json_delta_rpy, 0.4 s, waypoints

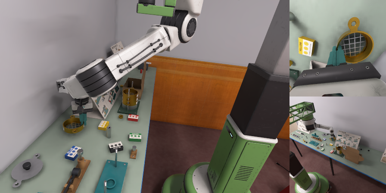R 735 -6 37, 0 0 -100, 87 50 0, 4. Base. Camera 398 707 586, 4 -90 -44, -99 -9 10

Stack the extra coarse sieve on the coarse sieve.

{"arm": {"position": {"x": -8.4, "y": -1.7, "z": 135.6}, "rotation": {"roll": 0.0, "pitch": -0.1, "yaw": -0.3}, "grip": 0.00}}
